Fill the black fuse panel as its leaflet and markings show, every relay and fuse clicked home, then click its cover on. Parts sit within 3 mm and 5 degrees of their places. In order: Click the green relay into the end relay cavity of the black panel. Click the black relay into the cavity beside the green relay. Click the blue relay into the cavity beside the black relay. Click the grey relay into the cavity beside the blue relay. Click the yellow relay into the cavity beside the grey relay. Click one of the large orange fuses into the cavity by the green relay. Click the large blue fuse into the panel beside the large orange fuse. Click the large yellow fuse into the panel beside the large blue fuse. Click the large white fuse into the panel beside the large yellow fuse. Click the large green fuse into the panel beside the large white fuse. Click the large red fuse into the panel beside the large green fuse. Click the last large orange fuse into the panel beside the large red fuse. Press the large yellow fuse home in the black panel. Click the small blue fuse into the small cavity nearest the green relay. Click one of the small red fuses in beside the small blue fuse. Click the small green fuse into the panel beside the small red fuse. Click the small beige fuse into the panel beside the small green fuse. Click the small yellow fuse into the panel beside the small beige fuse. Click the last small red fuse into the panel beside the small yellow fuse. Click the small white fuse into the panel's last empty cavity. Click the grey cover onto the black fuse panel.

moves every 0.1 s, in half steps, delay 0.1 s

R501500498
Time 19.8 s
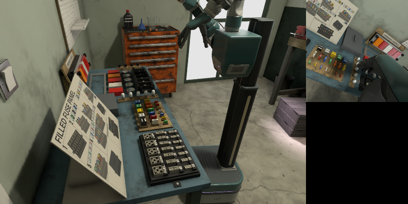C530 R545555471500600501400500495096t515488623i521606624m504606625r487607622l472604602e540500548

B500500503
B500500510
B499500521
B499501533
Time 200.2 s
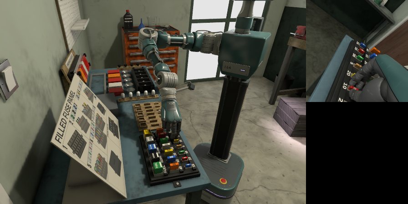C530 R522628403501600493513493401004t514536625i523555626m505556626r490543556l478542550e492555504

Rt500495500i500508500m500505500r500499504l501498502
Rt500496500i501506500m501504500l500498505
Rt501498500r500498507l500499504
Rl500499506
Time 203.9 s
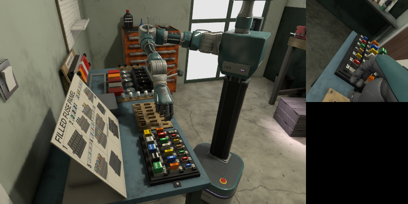C530 R515622428502600493523493403014t515532624i524561626m506561626r490541566l479539559e491555530

R487500590
R489502589
R489506579
R491512564
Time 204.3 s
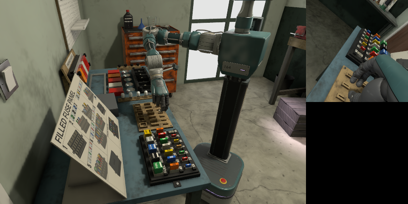C530 R511623447501600493523493403014t515532624i524561626m506561626r490541566l479539559e496560551

R496520541
R497524521
R501516508
hold
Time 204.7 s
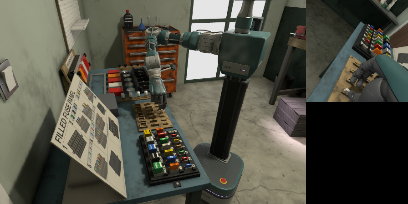C530 R510627455502600493523493403014t515532624i524561626m506561626r490541566l479539559e500563561

hold
R503506500500498500500
R503514500
R503518500
R503518500
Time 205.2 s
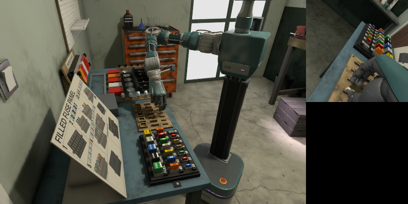C530 R510628455502600493524493403014t515532624i524561626m506561626r490541566l479539559e500563560

R503512500
hold
hold
Rt500503500i500496500m500496500
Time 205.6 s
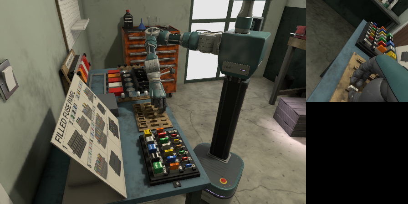C530 R510631455502600493524493403014t515532624i524561626m506561626r490541566l479539559e500563560

Rt500505500i500494500m500494500
Rt500505500i500494500
Rt500505500i500494500m500494500
Rt500505500i500495500m500494500
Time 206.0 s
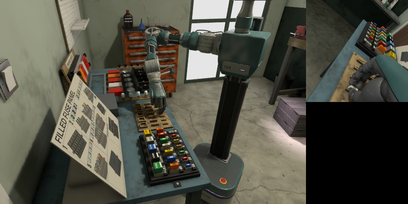C530 R510631455502600493524493403004t515537625i524555626m506556626r490541566l479539559e500563560

Rt500504499i499497499m500498499
Rt501509496i498496497m500497497r500500498l500501498
Rt501515494i498494497m500495496r500500497l501500497
R503496500i498494497m500494496
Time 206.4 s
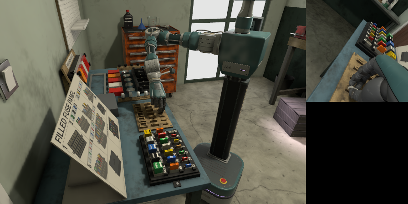C530 R510631455502600493524493403001t515538624i524554625m506554625r490541565l479539558e500563560

R503480500i498492497m499493497r500500497l501500497
R505462497r500500497
R509454481t502514495l500500498
R512454460r500500497l500500498
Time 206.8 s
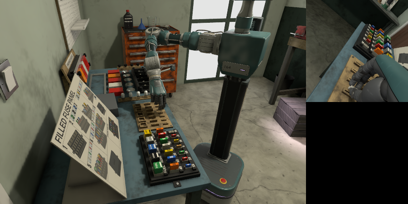C530 R510626454502600493524493403000t515538624i523553625m506554625r490541561l479539555e500563560

R517472435
R521488415r500501497l500501498e467470413
R524498406e470470401
R524498406e478472398
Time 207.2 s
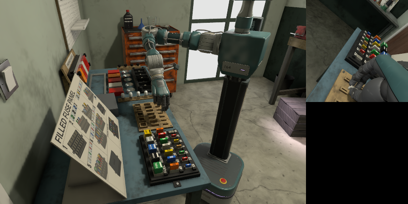C530 R513621439502600494524493403000t515538624i523554625m506554625r490541558l479540553e495559547

R525500408r499501498l500501499
R524498409
R522502421
R518506434r500501499l500501499
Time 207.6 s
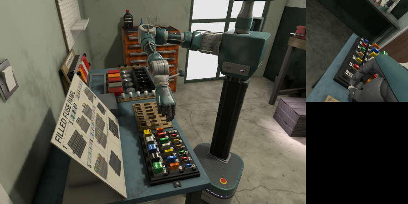C530 R518622420502600494524494403000t515538624i523554625m506554625r490542557l478541552e491554525

R514512454
R509516471
R505510488
hold
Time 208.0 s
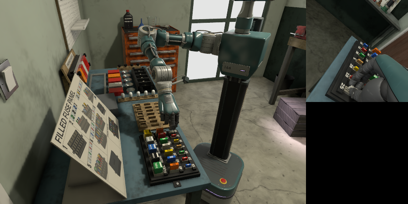C530 R520625410502600494524493403000t515538624i523554625m506554625r490543556l478542551e491554513

hold
hold
R504504498t502516494m500493496
R504508498t502520492i498490496m500491495
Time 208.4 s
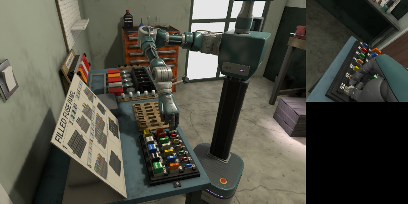C530 R520625411502600493524493403000t515538624i523554625m506554625r490543556l478542551e491554513

R503510500t502521492i498489496m500490495
R503510500t502521491
R504512501
R504518501
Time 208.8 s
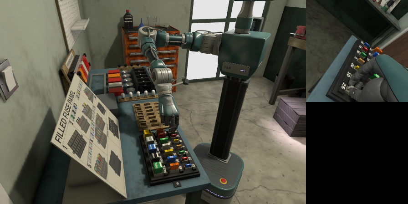C530 R520626410502600493524493403000t515539624i524553626m507554625r490543556l478542551e491555512

R502520501
R503524503
R503522503
hold
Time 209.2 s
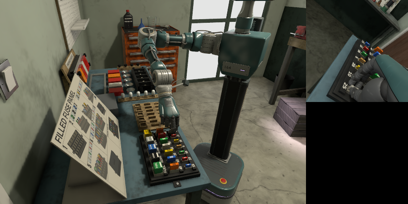C530 R520628410502600492524492403000t515539624i524554626m507554625r490543556l478542551e491556512

R500508503
R502500501e501490498
R503498503e501490498
Re500500500
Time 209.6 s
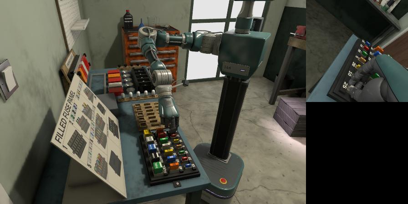C530 R520628410502600493524493403000t515539624i525554626m507554625r490543556l478542551e491555512

hold
Rt503520492
hold
hold
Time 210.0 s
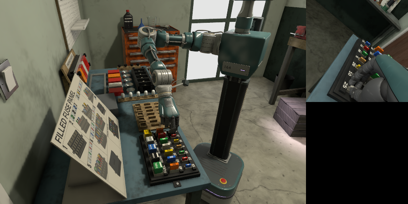C530 R520628410502600493524493403000t515539624i525554626m507554625r490543556l478542551e491555512

hold
hold
hold
Rt501510497i498494498m499495498
Rt500500499i500499500m500499500
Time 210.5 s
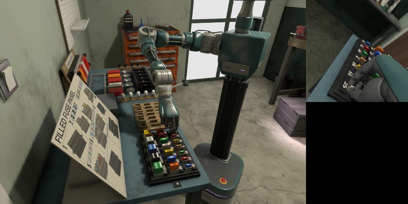C530 R520628410502600493524493403000t516539624i525554626m507554625r490543556l478542551e491555512

R503498503t500499500i500501500m500501500
Rt500499500i500502500m500502500
Rt500499500i500503500m500503500
Rt500498500i500503500m500503500
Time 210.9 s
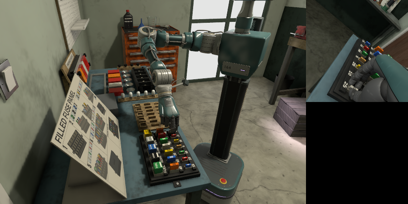C530 R520628411502600493524493403004t515537624i525555626m507555626r490543556l478542551e491555512

Rt500495500i500506500m500505500r500500503l500499503
Rt500497500i499504499r500499504
Rr500497505l501498506
R503498500m499501500r500498505
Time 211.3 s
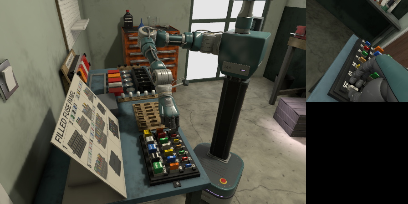C530 R520628411502600493524493403012t515533624i524560626m507560625r490542558l478541553e491555512

R503486500r500500504l500500503
R502476501r500501503l500500502
R492482512r500500502l500500502
R480494520500502500500r500500502
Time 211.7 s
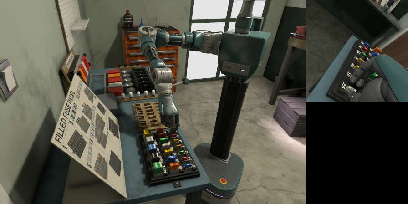C530 R520625411502600493524493403013t515533624i524561625m506561626r490541564l478540557e491554513

R484504515
R496510507r500500501
R503510503
R503510503
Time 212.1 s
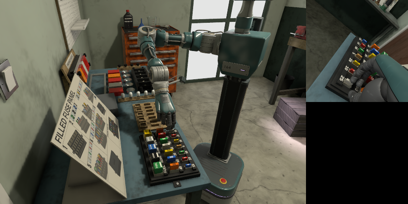C530 R517625413502600493523493403013t515533624i524561625m506561626r490541566l478540559e491555516

R502514504
R502518504
R502518504
R502516504i501501501
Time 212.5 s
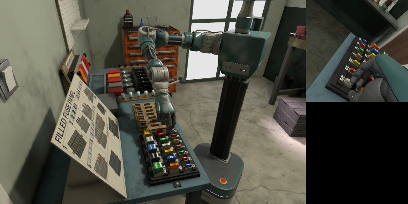C530 R517626413502600492523492403013t515533624i523560625m506561626r490541566l478540559e491556516

R503506503i501502502
R504496501
R506488500
R506484500
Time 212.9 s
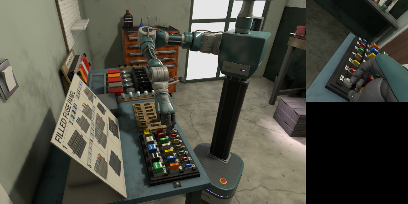C530 R517626413503600493523492403013t515533624i524561626m506561626r490541566l478540559e491556517

R504486501
Ri499499499
hold
hold
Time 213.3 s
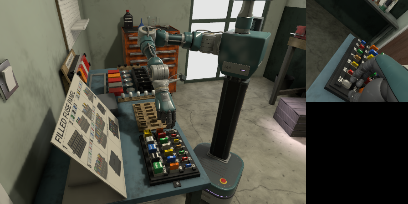C530 R517623413502600493523493403013t515533624i524561626m506561626r490541566l478540559e491555517

hold
R504484501e502488501
R504466501t500496500i500503500m500503500
R503446500500500503500t500493500i500507500m500506500
R495436506499498504500
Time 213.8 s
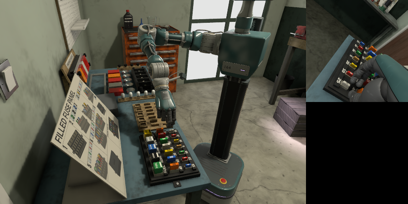C530 R517620413502600493523493403014t515532624i523561625m506562625r490541566l478540559e491552517

R469444520499498507500
R440460535499498507500
R421478542499500507500e501510554
R414492547499500507500e502514552
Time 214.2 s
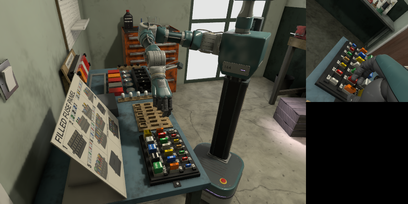C530 R510609417498600493525493403026t515526624i523568625m506567626r490541566l478540559e491551524

R412498548500498506500e503516548
R412500548500498506500e504516544
R414500547499498507500e505512539
R414500547499498507500
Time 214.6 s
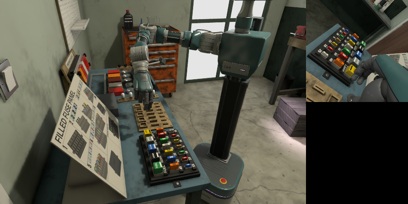C530 R490608427494599492526494404026t515526624i523568625m506567626r490541566l478540559e492554535

R412498548499500507500
R412498548501500508500
R412500548501498508500
R414498547499498507500
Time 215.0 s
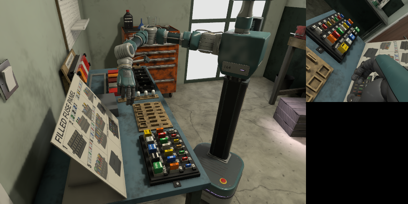C530 R470608437489599491527494404026t515526624i523568625m506567626r490541566l478540559e493557541

R412500548499500507500e500504503
R412498548501500508500e500500497
R412498548499500510500e498502493
R414498547499498510500
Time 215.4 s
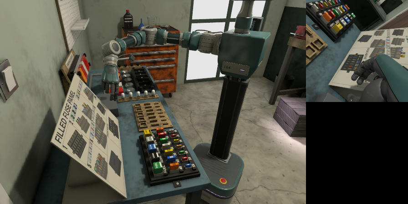C530 R450608447484598490529495404026t515526624i523568625m506567626r490541566l478540559e493558542

R414500547499498507500
R419502543500500506500
R432504538499500507500
R447506530499500507500
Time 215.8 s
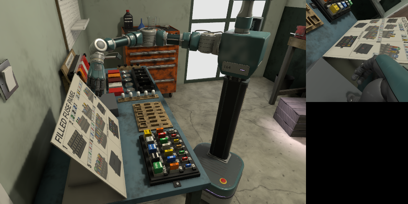C530 R431609457479597489530495405026t515526624i523568625m506567626r490541566l478540559e492559538

R466512521502500504500
R482516511
R496512505
hold
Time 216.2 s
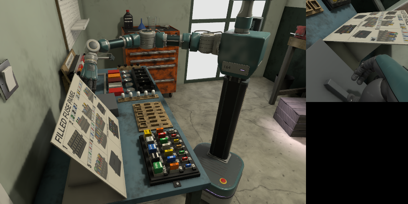C530 R422611461477597489530496405026t515526624i523568625m506567626r490541566l478540559e491561533

hold
hold
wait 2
R503496500
R504496498
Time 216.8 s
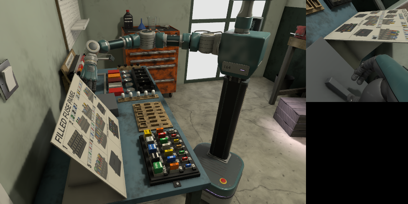C530 R422612461477597489530496405026t515526624i523568625m506567626r490541566l478540559e491561533

hold
hold
hold
R507520504
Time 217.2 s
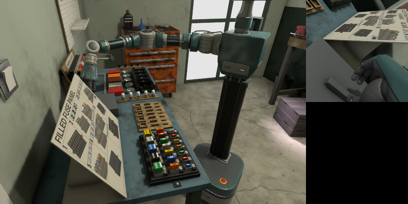C530 R422612461477597489530496405026t515526624i523568625m506567626r490541566l478540559e491561532

R510540504
R507544504e500514500
R504534501e498508493
R506526500
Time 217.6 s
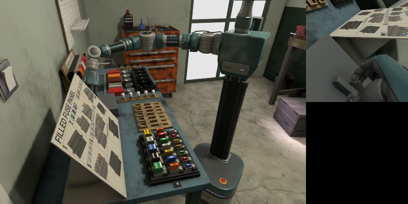C530 R422620462477597489530496405026t515526624i523568625m506567626r490541566l478540559e491563533

R506516500
R504506501
hold
hold
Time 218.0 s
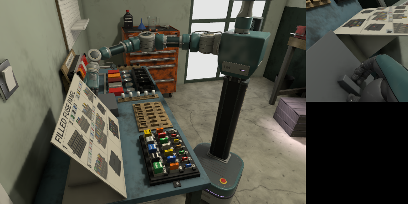C530 R422623462477597489530496405026t515526624i523568625m506567626r490541566l478540559e491564533

Rt500502501i500497500m500497500
Rt500504501i500495500m500495500
Rt500504500m500494500
Rt500506500i500495500m500494500
Rt500506500i500495500m500494500
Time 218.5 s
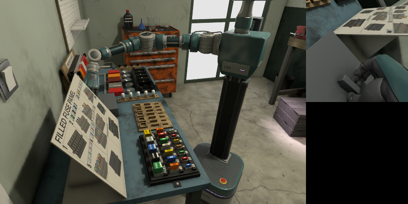C530 R422623462477597489530496405018t515530625i523563625m506562626r490541566l478540559e491564533

Rt500505500i500495500m500494500
Rt500501500i500495500m500499500
Ri500494500m500500499
R504500501t500508498i500497499m500495498
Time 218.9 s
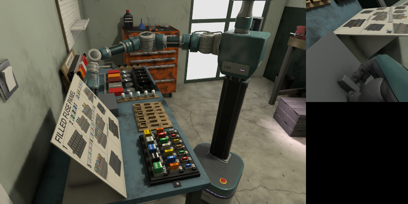C530 R423623461477597489530496405012t515532625i524558626m506559626r490541566l478540559e491564533

Rt501515496i499496498m500492497r500500497l501500498
Rt502520493i498494496m500491496
Rr500500497l501500497
Ri499492497m499491496r500500497
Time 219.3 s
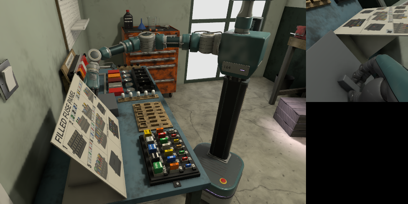C530 R423623462477597489530496405009t515534625i523558625m507558626r490541563l479540557e491564533

Rt502518494m499490496l500500498
Rr500500497l500500498
R504496501
R504482501r500501497l500501498
R504466501
R506446500r500501497l500501498
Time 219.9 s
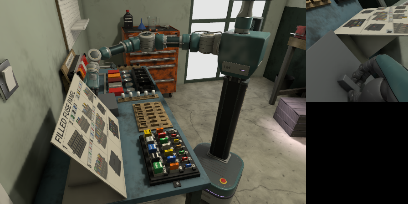C530 R422622462477597489530496405009t515534625i524558625m507558626r490541559l479540554e491564533

R507432501
R517424505
R532426509r499501499l500501499
R556448518
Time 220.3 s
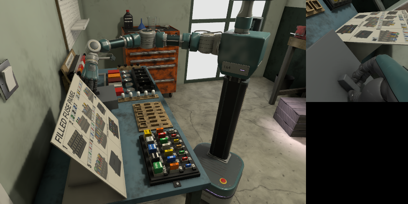C530 R424609462477597489530496405009t516534625i524558625m507558626r490541557l478541552e492560536

R575474523
R585492527
R587496526498500499500
R586498523498506499500
